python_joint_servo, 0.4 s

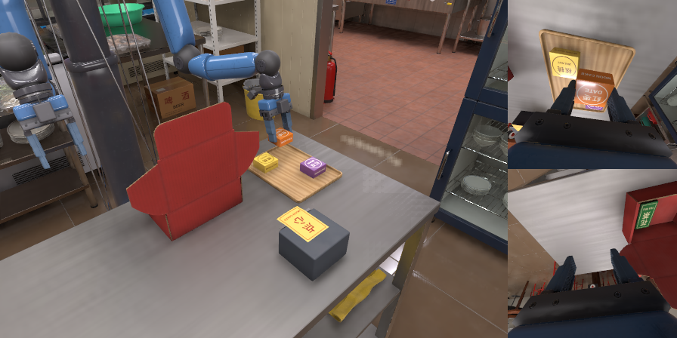R joints 8 -3 133 3 -107 -6, 453 -256 248, 41 0 -91, 1 100 0, 65. L joints 18 6 96 4 -88 -17, 513 335 99, 26 0 -97, 0 100 1, 57. Torso joints 774. Base. Camera 1197 -325 635, -64 51 -58, 64 77 -3
right.servo_j([0.141, -0.047, 2.324, 0.060, -1.862, -0.106])
right.gripper.move(0.065)
left.servo_j([0.306, 0.107, 1.684, 0.074, -1.538, -0.304])
left.gripper.move(0.057)
torso.move(0.774)
base.move(0.000, 0.000, 0.000)

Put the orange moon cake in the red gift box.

left.servo_j([0.082, 0.093, 1.800, 0.019, -1.633, -0.084])
left.gripper.move(0.055)
